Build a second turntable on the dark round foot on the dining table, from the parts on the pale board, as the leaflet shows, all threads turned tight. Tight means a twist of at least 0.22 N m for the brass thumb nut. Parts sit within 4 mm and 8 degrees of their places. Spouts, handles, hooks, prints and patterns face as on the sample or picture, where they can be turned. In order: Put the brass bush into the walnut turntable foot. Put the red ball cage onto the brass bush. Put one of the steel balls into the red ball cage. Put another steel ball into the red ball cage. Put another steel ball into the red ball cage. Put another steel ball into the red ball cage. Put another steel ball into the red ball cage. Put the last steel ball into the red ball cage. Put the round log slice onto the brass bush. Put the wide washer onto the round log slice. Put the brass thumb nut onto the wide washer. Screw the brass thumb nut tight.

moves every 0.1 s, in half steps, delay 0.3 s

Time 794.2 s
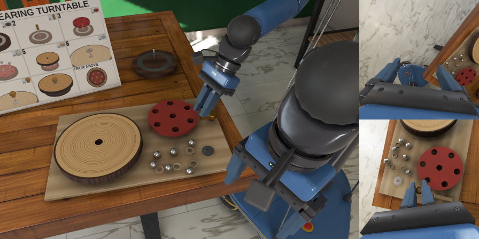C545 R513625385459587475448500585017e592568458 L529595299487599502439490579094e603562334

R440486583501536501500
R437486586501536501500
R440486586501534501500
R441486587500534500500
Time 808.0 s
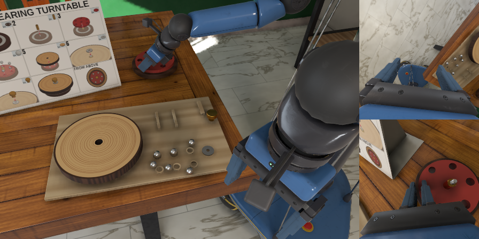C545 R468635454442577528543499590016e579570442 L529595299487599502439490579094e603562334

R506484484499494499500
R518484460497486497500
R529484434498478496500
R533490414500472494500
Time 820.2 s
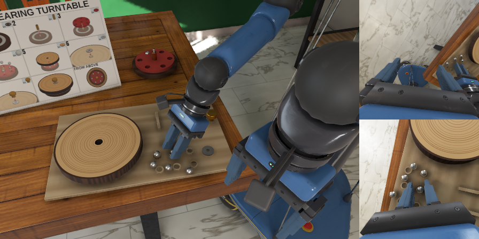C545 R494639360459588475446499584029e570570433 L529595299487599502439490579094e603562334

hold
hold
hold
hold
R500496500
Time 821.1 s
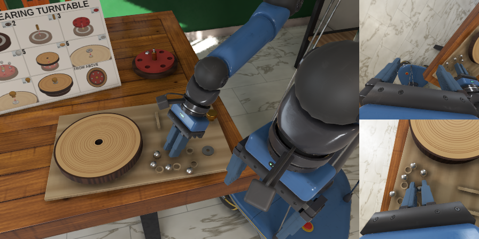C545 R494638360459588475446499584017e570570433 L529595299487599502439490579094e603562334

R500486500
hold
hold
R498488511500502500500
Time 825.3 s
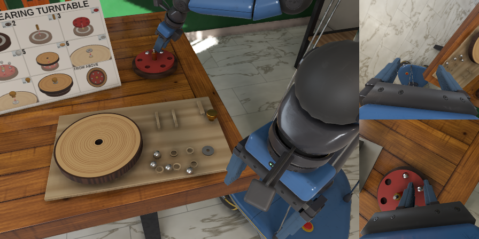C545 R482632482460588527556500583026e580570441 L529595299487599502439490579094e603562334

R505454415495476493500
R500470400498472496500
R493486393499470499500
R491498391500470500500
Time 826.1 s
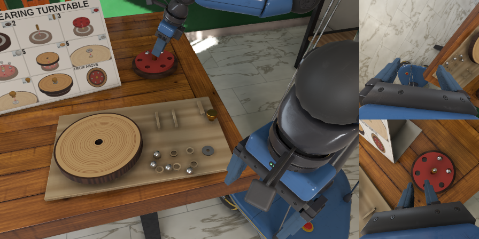C545 R482620450459590514529499596029e586570442 L529595299487599502439490579094e603562334

R521508392499470501500
R525506393497468503500
R528506393497468503500
R531506393499470501500
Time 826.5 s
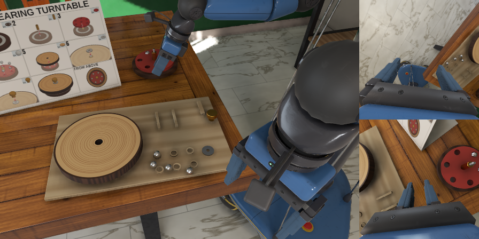C545 R483622426454589505507499600029e587570444 L529595299487599502439490579094e603562334

R532506391499468501500
R532506391497468500500
R530508391497468500500
R528510393499468501500
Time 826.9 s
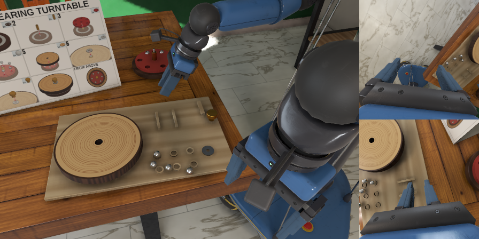C545 R489624402453588493484499599029e586570447 L529595299487599502439490579094e603562334

R527510391499470501500
R525510390497470500500
R525510393499470499500
R524510400500472500500
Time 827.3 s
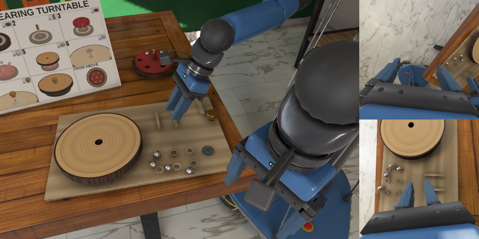C545 R496625379455588482461499592029e580570444 L529595299487599502439490579094e603562334

R521514416500478500500
R517520434499484499500
R512518457499488499500
R506512476499492499500
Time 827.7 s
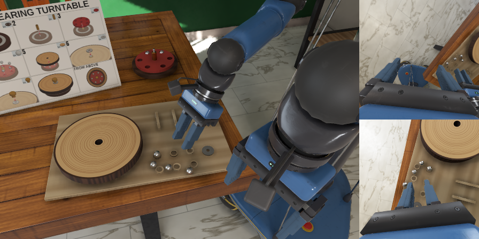C545 R502628355460587472442499581029e573570435 L529595299487599502439490579094e603562334

R504506490
hold
R500498500
hold
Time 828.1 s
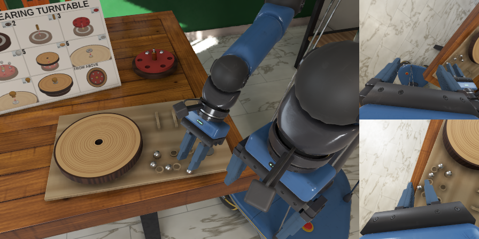C545 R504631345463588469434500575029e569569429 L529595299487599502439490579094e603562334

hold
hold
R500508500
R500518500
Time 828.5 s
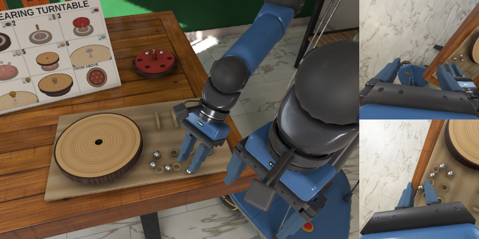C545 R504632344464588468434500575029e569569429 L529595299487599502439490579094e603562334

R500526500
R500530500
R500524500
R500514500
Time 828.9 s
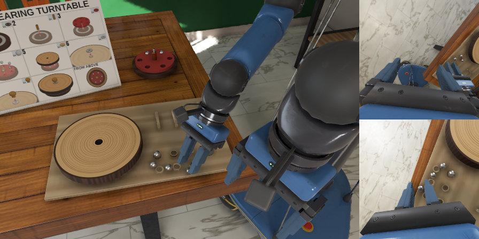C545 R504634344464588468434500575029e569569429 L529595299487599502439490579094e603562334

R500506500
hold
hold
R500500500500500500485
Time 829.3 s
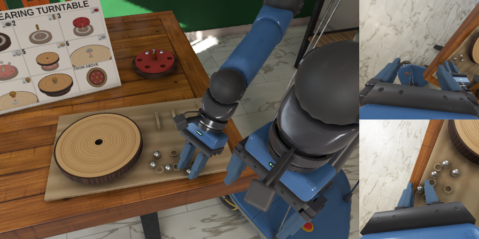C545 R504639344464588468434500575029e569569428 L529595299487599502439490579094e603562334

hold
hold
hold
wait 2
R500496500500500500496
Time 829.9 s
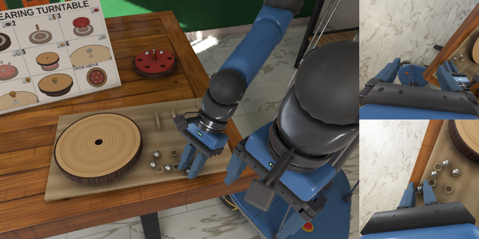C545 R504639344464588468434500575017e568569428 L529595299487599502439490579094e603562334

R500484500
R501474501
R501472501
R500476500
R500486500
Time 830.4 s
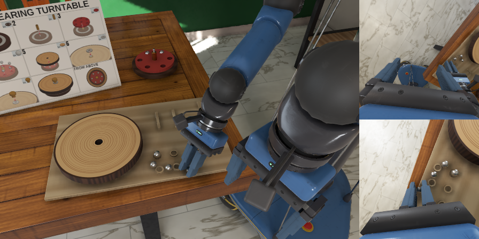C545 R504638344464588468434500575017e569569428 L529595299487599502439490579094e603562334

hold
hold
R495490512500504500500
R488480527500508500500
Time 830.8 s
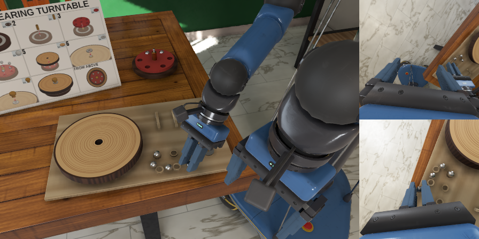C545 R504633344464588468434500575017e569569429 L529595299487599502439490579094e603562334

R478478553500514500500
R468480576501520501500
R461488592501524501500
R459496601500526500500
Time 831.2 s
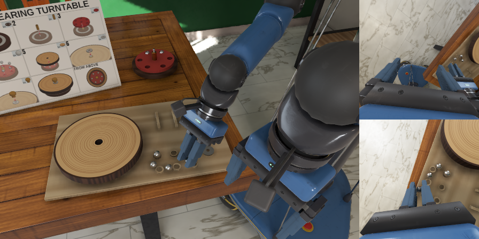C545 R503631347463588469436500577017e570569431 L529595299487599502439490579094e603562334

R460500605500528500500
R463500605501528501500
R464498603501528501500
R463498602500530500500
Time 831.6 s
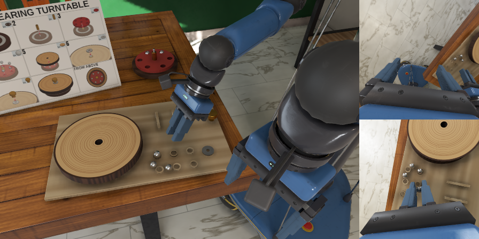C545 R495628367458588476451500587017e574570438 L529595299487599502439490579094e603562334

R463498605500530500500
R463498605501528501500
R463500605501528501500
R462500606501530501500
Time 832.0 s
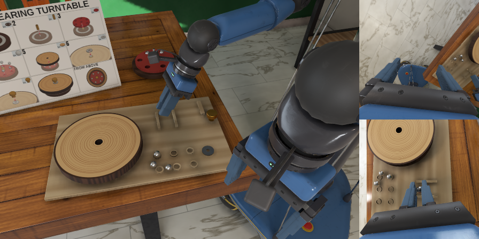C545 R487628390454588486471500596017e580570443 L529595299487599502439490579094e603562334

R463500608501530501500
R465500606503528500500
R464500603503528500500
R465500606501530501500
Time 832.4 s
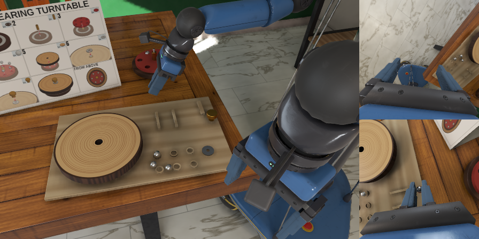C545 R479628413452588496492500600017e582570443 L529595299487599502439490579094e603562334

R465500606501528501500
R466500605500528500500
R467500603500528500500
R469502599503526500500
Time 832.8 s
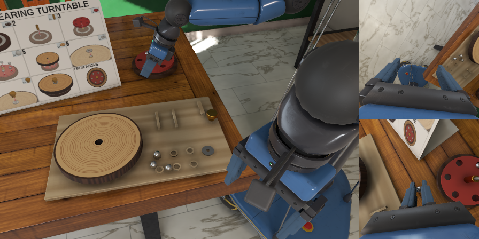C545 R471628437452588507514500599017e579570442 L529595299487599502439490579094e603562334

R476514582503522500500
R483526560500516500500
R489528533500508500500
R495522512501504501510
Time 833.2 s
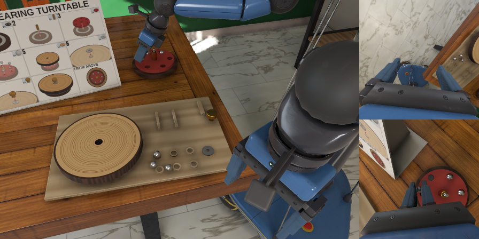C545 R464628460455588516534500594017e570570443 L529595299487599502439490579094e603562334

R500512500501502501509
R501502499500500500500
hold
hold
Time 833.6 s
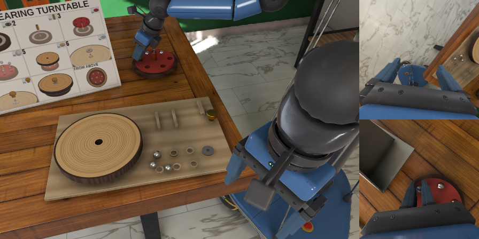C545 R462634468456587520541500591017e566570444 L529595299487599502439490579094e603562334

hold
R500490500
R500482497500500500503
R501482490500498500500
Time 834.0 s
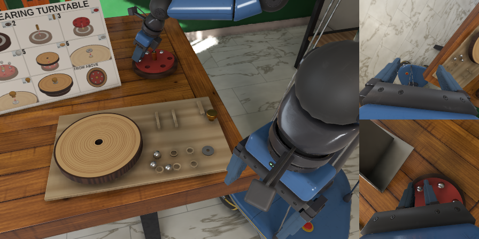C545 R462635468456587520541500591026e566570444 L529595299487599502439490579094e603562334

R505484477500494500500
R506486449500488500500
R510488422499482499500
R513492403500476497500
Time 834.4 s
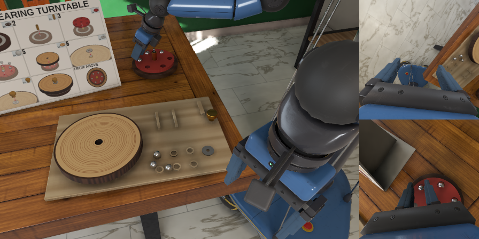C545 R462631466456587520540500592029e566570444 L529595299487599502439490579094e603562334

R516496395500474497500
R516498392499474499500
R517500390499474499500
R517498390499474499500
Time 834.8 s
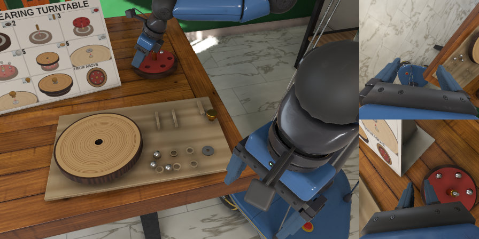C545 R465629445454588512524499597029e571570442 L529595299487599502439490579094e603562334

R517498390499472499500
R517498390499472499500
R517498390499474499500
R518500392499474499500
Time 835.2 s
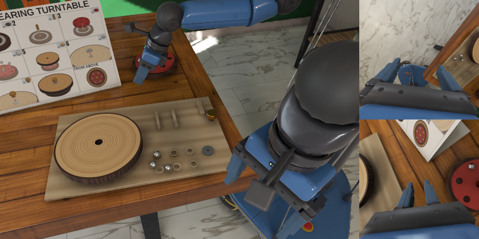C545 R468629424454589504506499600029e573570441 L529595299487599502439490579094e603562334

R518500392499474499500
R518498392499474499500
R518498392499472499500
R521500392499472499500
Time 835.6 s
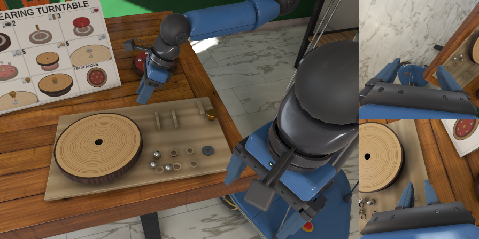C545 R472629400455589494486499599029e571570439 L529595299487599502439490579094e603562334

R521500392500474497500
R521498394500476497500
R520498399499476499500
R516506414500478500500
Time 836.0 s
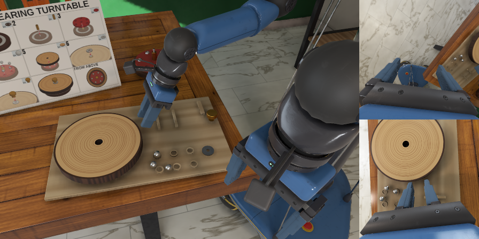C545 R477629375458589485466499594029e566569433 L529595299487599502439490579094e603562334

R513514436500484500500
R510514457499490499500
R506510476499494499500
R502506491
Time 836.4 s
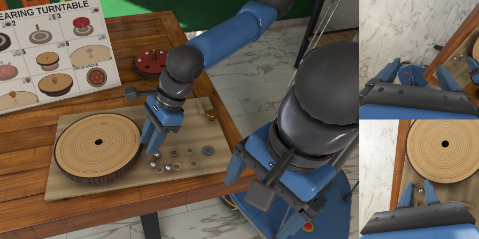C545 R481630355461590479451499587029e560567424 L529595299487599502439490579094e603562334

hold
hold
R500498500
hold
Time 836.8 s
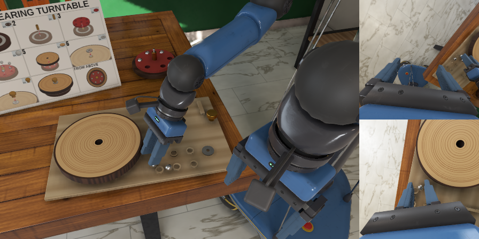C545 R482632350463590477447500585029e558566421 L529595299487599502439490579094e603562334

hold
R500508500
R499518499
R499526499
R500528500
R500524500
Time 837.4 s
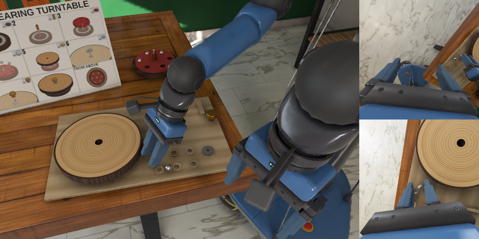C545 R482633350463590477447500585029e558566421 L529595299487599502439490579094e603562334

R500516500
hold
hold
R501498501500500500485
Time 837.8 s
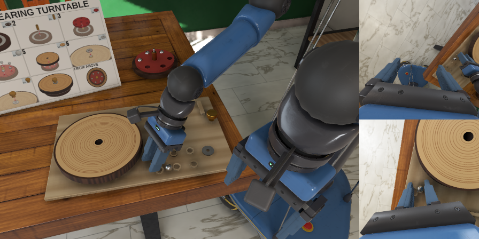C545 R481639350463590477447500585029e556565419 L529595299487599502439490579094e603562334

hold
R500500500
hold
R500498500
R500486500
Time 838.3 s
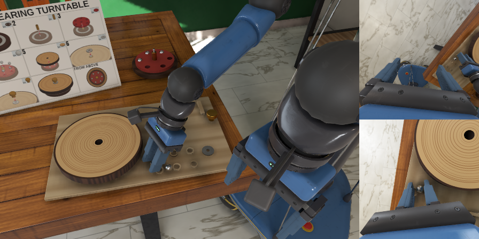C545 R482639350463590477447500585020e556565419 L529595299487599502439490579094e603562334

R500472500500500500496
R500472500
R500476500
R500486500
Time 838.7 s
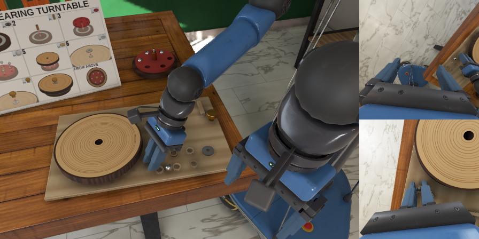C545 R481638350463590477447500585017e557565419 L529595299487599502439490579094e603562334

hold
R500498500
hold
R500498503
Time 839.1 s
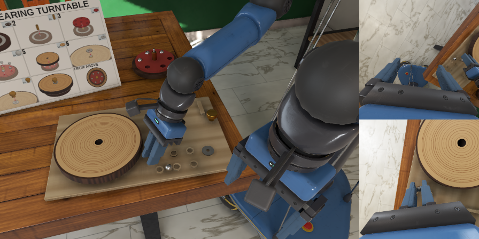C545 R481633350463590477447500585017e557565420 L529595299487599502439490579094e603562334

R501490514500502500500
R500480530500508500500
R501478558501518499500
R501482585501526499500
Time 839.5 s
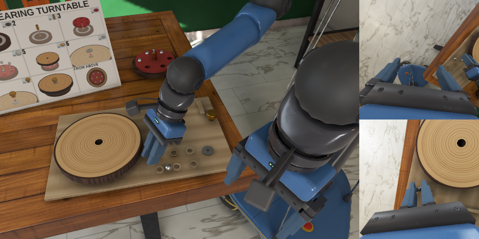C545 R481633350463590477448500585017e558566421 L529595299487599502439490579094e603562334

R501490602501530499500
R502496610501532499500
R503498615501534499500
R504500613501534499500
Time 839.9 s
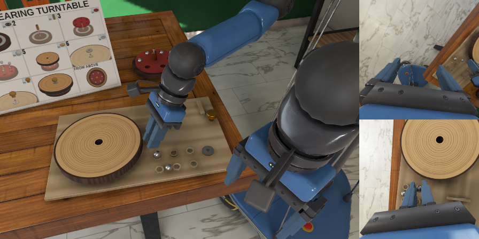C545 R482629362461590482459500591017e562568427 L529595299487599502439490579094e603562334

R504500613501534499500
R504500613501536499500
R506500614501536499500
R506500614501534499500
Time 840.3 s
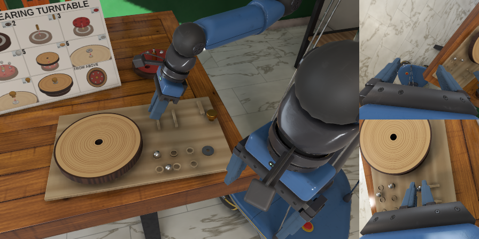C545 R482628387459591493483500598017e572570438 L529595299487599502439490579094e603562334

R507500613501534499500
R507500613501536499500
R504500613501536499500
R506502614501536499500
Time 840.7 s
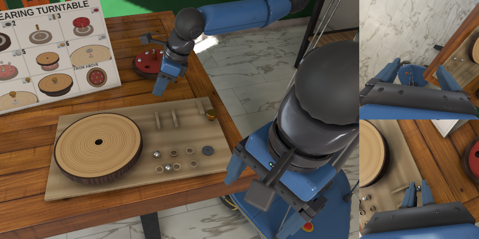C545 R484628413460592503510501600017e580570443 L529595299487599502439490579094e603562334

R507502613501536499500
R509500611501534499500
R511500611500534497500
R514504606500532497500
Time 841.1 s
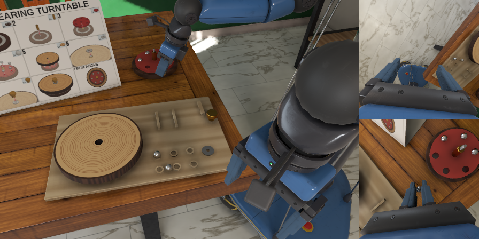C545 R485628438464592514536500593017e585570443 L529595299487599502439490579094e603562334

R513514586501526499500
R511526562503520500500
R507528534501512501500
R502524513500504500510
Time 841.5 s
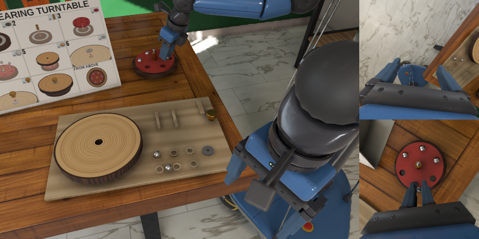C545 R488629462470593521559500581017e585570441 L529595299487599502439490579094e603562334

R500512503500500500509
hold
R500500500
hold
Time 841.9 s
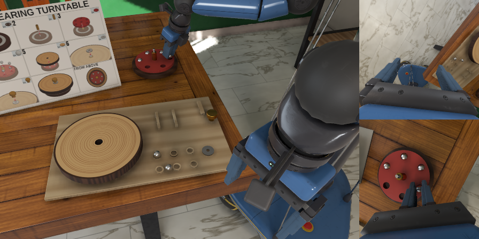C545 R490634471472593525567500575017e584570441 L529595299487599502439490579094e603562334

hold
hold
hold
hold
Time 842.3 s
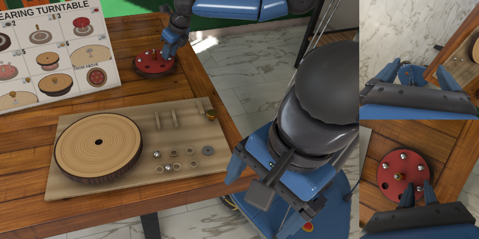C545 R490635471472593525566500575026e584570441 L529595299487599502439490579094e603562334

R500490500
R499482499500500500503
R498482493500498500500
R498486482500494500500
R491486456500486500500
R486486430501478501500
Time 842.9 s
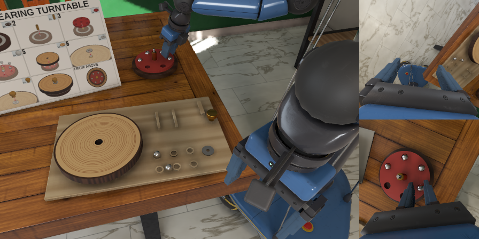C545 R490632471472593525566500575026e584570441 L529595299487599502439490579094e603562334

R485490410501472501500
R486496400501468501500
R490498396502464504500
R494500394502464504500
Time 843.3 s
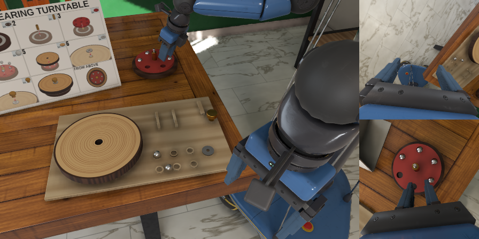C545 R487629459468592522556500583029e585570441 L529595299487599502439490579094e603562334

R497498394500464503500
R496498393499464504500
R494498391499466504500
R494498391499466501500
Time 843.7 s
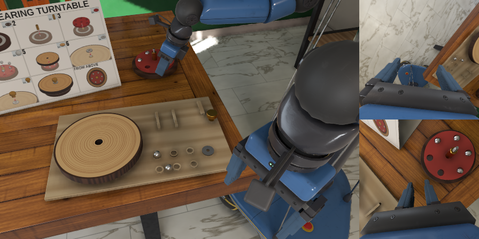C545 R485629436462591515533499595029e586570443 L529595299487599502439490579094e603562334

R494498394499466501500
R496500393499464501500
R494500391497464503500
R496500393497466503500
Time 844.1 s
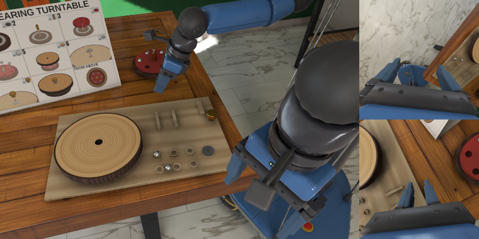C545 R484628412457590504507499600029e582570444 L529595299487599502439490579094e603562334

R499500392499466504500
R499498392499466504500
R500498397497468503500
R499500404497470503500
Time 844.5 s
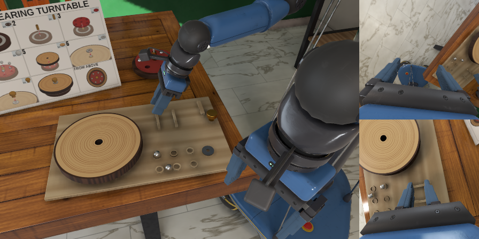C545 R483628388456589492480499598029e575570440 L529595299487599502439490579094e603562334

R500506421499476501500
R502512439499482501500
R501514460497486500500
R501512479497492500500
